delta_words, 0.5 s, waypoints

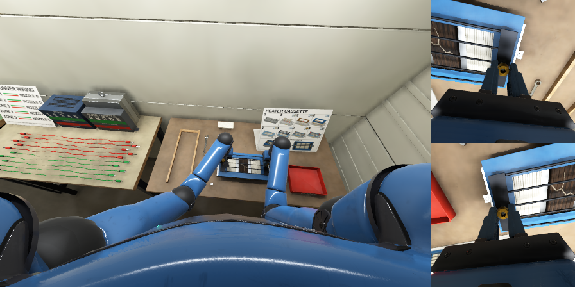R 309 795 354, 0 100 0, -100 0 9, 21. L 46 794 378, 0 100 0, -100 0 10, 21. Base. Camera 897, 0 85 53, 100 0 0

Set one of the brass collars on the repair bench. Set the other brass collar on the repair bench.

R left 2 up 10 near 60 close 11 L left 9 up 10 near 59 tipaway 0 close 11 B500500500
